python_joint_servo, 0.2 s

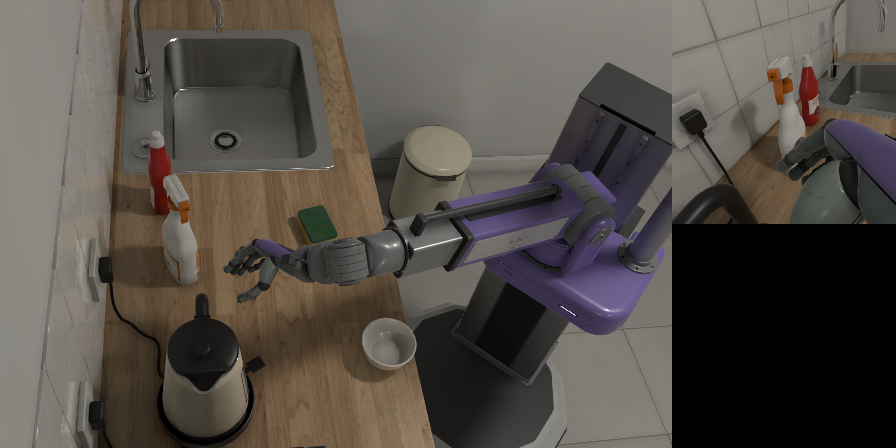R joints 24 103 96 -43 -69 117, 645 -394 1109, 64 -33 -70, -50 -86 -5, 52, tips 15 14 122, 21 81 123, 4 81 123, -12 82 120, -27 83 106. Torso joints 617. Camera 1216 102 2245, -55 -30 -78, -60 79 11
arm.servo_j([0.416, 1.794, 0.096, -0.744, -1.200, 2.045])
arm.gripper.move(0.052)
arm.move_thumb(0.015, 0.014, 0.122)
arm.move_index(0.021, 0.081, 0.123)
arm.move_middle(0.004, 0.081, 0.123)
arm.move_ring(-0.012, 0.082, 0.120)
arm.move_little(-0.027, 0.083, 0.106)
torso.move(0.617)

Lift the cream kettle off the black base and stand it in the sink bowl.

arm.servo_j([0.401, 1.781, 0.111, -0.776, -1.258, 2.169])
arm.move_middle(0.004, 0.082, 0.123)
